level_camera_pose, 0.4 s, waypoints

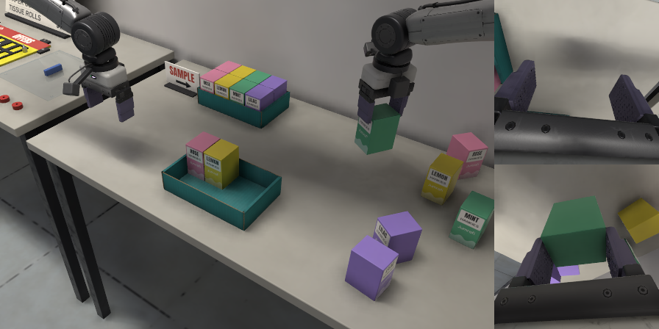R 283 507 835, 0 100 1, 94 0 35, 65. L -306 553 918, 0 100 0, -81 0 58, 94. Base. Camera 715, 1 62 79, 100 -1 0
R571627459500600501594500535065 L423638480500600500419500558094 B500500500

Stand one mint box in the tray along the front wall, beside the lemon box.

R532625457500600500572500569063
